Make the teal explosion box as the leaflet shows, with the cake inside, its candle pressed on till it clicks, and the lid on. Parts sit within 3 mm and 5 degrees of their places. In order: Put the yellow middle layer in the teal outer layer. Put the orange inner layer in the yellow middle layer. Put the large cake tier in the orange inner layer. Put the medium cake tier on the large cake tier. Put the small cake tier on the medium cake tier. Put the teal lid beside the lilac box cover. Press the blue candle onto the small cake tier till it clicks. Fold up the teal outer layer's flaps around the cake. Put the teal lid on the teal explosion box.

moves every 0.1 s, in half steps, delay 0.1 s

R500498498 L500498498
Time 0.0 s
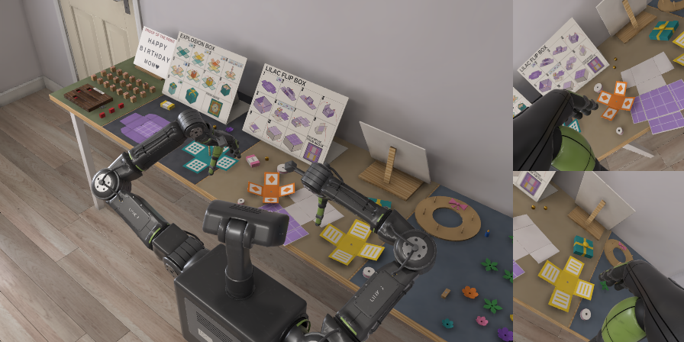C539 R550766528500600499566501575096t515488623i521606624m504606625r487607622l472604602e589729456 L473763580500600499433499426096t515512623i521394624m504394625r487393622l472396602e395751541

hold
L498498498
L494500499
L490504500e492514497
L489506502500500498500e492516497
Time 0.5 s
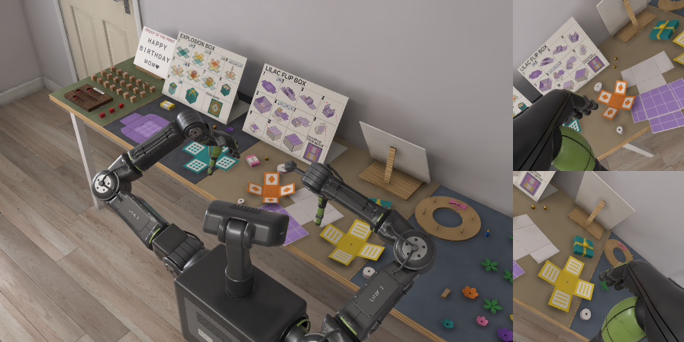C539 R550766529500600499566501575096t515488623i521606624m504606625r487607622l472604602e588729456 L472764581500600499433499426096t515512623i521394624m504394625r487393622l472396602e394753541

L487506504498500498500e490520496
L487510504498500498500e494522499
L489512502498502498500e496526501
L494514501e499530506
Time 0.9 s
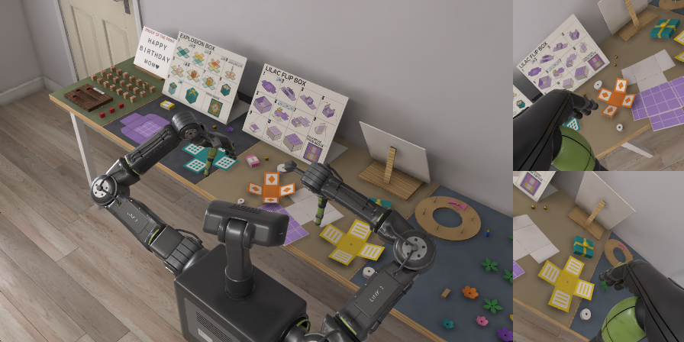C539 R550766529500600499566501575096t515488623i521606624m504606625r487607622l472604602e589729456 L469767582502600498433500426096t515512623i521394624m504394625r487393622l472396602e393758540

L496514501500504500500e501532508
L500514502500508500500e502532511
L506512501500508498500e506526513
L512510500500508500500
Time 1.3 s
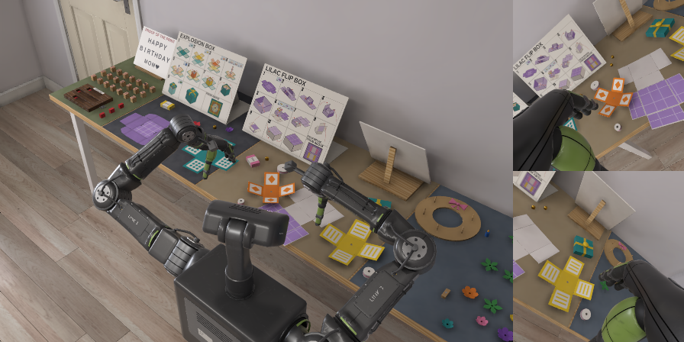C539 R550766529500600499566501575096t515488623i521606624m504606625r487607622l472604602e589729456 L470770582503600498429500430096t515512623i521394624m504394625r487393622l472396602e394764542

L515508496502510502500e512518514
L517508497502510502500e507508507
L517504497502510502500e509508508
Re498496502 L517500497502508500500e510506512
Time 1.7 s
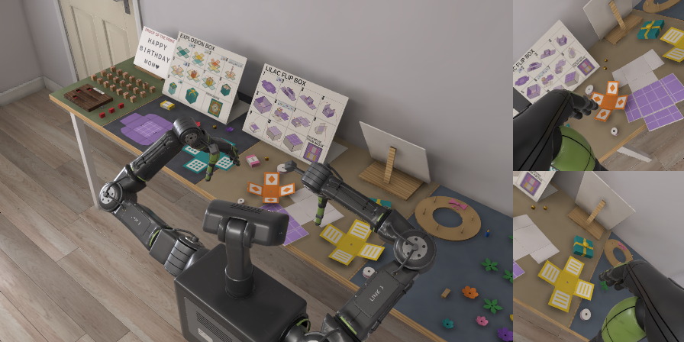C539 R550766529500600499566501575096t515488623i521606624m504606625r487607622l472604602e589729456 L473772582501600498424500435096t515512623i521394624m504394625r487393622l472396602e397768546

Re496498501 L515498496502506500500e509502510
L511498496502506502500e507504507
L509498497502504502500
L505498497502502500500
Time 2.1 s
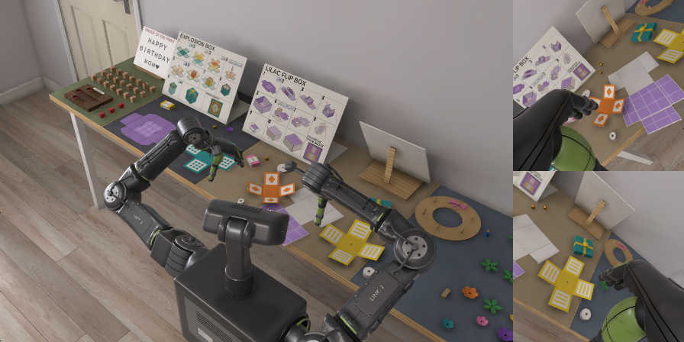C539 R550766529500600499566501575096t515488623i521606624m504606625r487607622l472604602e589728455 L475772582500600500421500438096t515512623i521394624m504394625r487393622l472396602e399769548

hold
R501498496
hold
hold
hold
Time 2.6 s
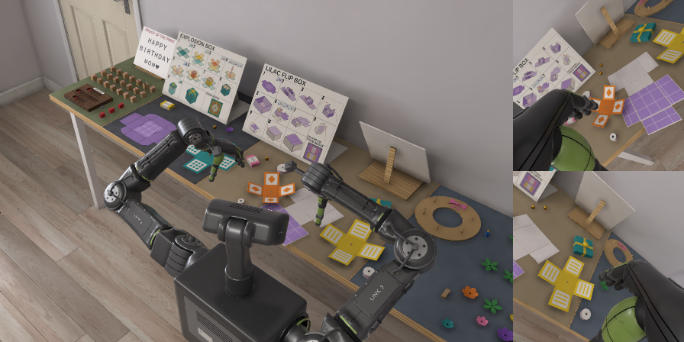C539 R550766528500600499566501575096t515488623i521606624m504606625r487607622l472604602e589728455 L475772582500600500421500439096t515512623i521394624m504394625r487393622l472396602e399769547

hold
L503494496
hold
hold
hold
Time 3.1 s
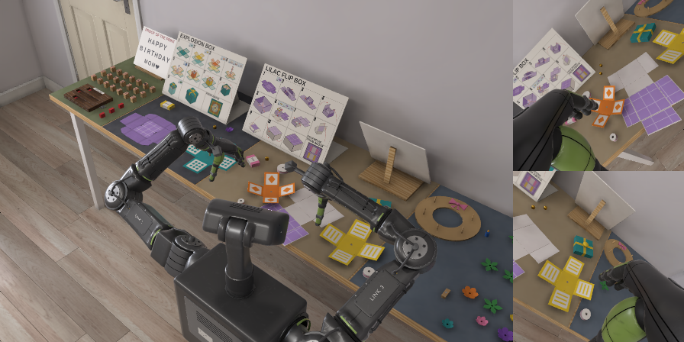C539 R550766528500600499566501575096t515488623i521606624m504606625r487607622l472604602e589728455 L475772582500600500421500439096t515512623i521394624m504394625r487393622l472396602e399769548

hold
Ri501500500r500495501
Rm501500500r500472499l501485506
Ri502500500m502500500r501440477l505454502
Rm502500500r502441452l507437478
Rr505465447l506452454
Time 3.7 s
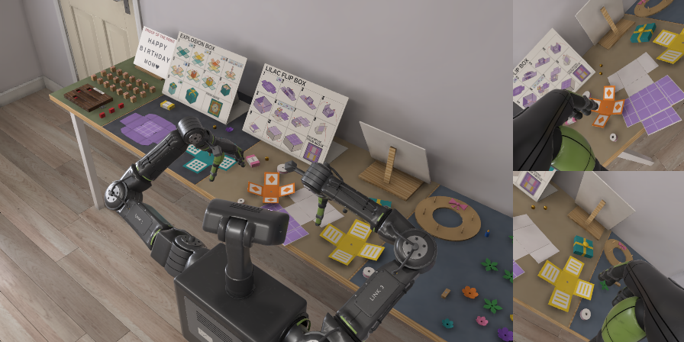C539 R550766528500600499566501575096t515488623i523605624m506606625r488548600l474558604e589728455 L475772582500600500421500439096t515512623i521394624m504394625r487393622l472396602e399769548

Rr503492467l505480457
Rr500499491l501499478
Rr500500498l501500496
R505506497t500509501i501488501m500491500r499500498l500501497
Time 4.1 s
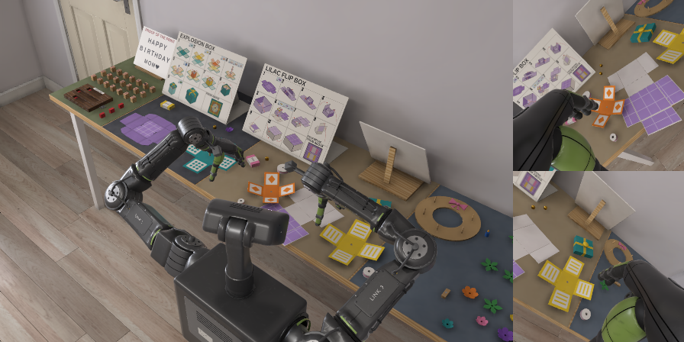C539 R550766528500600499566501575096t515488623i523606624m506606625r490539569l479538562e589728455 L475772582500600500421500439096t515512623i521394624m504394625r487393622l472396602e399769548

R517522497t500512501i501485501m500488500
R531542497t500513501i500487500m500488500
R545560499t500512500i500489500m500488500
R553572499t500513500i500488500m500488500
